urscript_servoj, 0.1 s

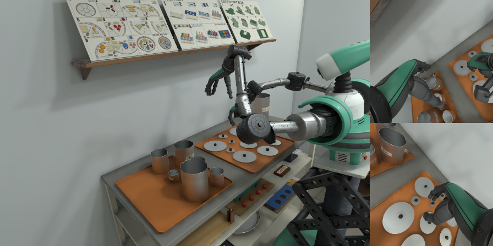R joints 109 -4 -88 82 -107 83 -107, 460 184 191, -12 -2 -99, 96 24 -12, 42, tips 15 18 124, 23 75 126, 6 75 125, -10 40 66, -22 39 60. L joints 98 69 -40 106 82 -108 30, 446 340 395, 0 0 -100, -100 0 0, 96, tips 15 12 123, 21 -106 124, 4 -106 125, -13 -107 122, -28 -104 102. Torso joints 238. Base. Camera -228 1105 664, 73 -57 -37, -64 -76 -7
servoj([1.9110, -0.0628, -1.5426, 1.4250, -1.8662, 1.4479, -1.8710]) # right
rq_move(145) # right
set_thumb([0.015, 0.018, 0.124]) # right
set_index([0.023, 0.075, 0.126]) # right
set_middle([0.006, 0.075, 0.125]) # right
set_ring([-0.010, 0.040, 0.066]) # right
set_little([-0.022, 0.039, 0.060]) # right
servoj([1.7188, 1.2075, -0.7056, 1.8429, 1.4325, -1.8789, 0.5212]) # left
rq_move(0) # left
set_thumb([0.015, 0.012, 0.123]) # left
set_index([0.021, -0.106, 0.124]) # left
set_middle([0.004, -0.106, 0.125]) # left
set_ring([-0.013, -0.107, 0.122]) # left
set_little([-0.028, -0.104, 0.102]) # left
set_torso([0.238])
set_base([0.000, 0.000, 0.0000])

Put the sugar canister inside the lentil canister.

servoj([1.9117, -0.0696, -1.5431, 1.4184, -1.8660, 1.4490, -1.8717]) # right
set_thumb([0.015, 0.019, 0.125]) # right
set_middle([0.006, 0.075, 0.126]) # right
set_little([-0.021, 0.039, 0.060]) # right
servoj([1.7156, 1.2139, -0.7037, 1.8422, 1.4355, -1.8750, 0.5170]) # left
set_base([-0.003, 0.012, 0.0000])
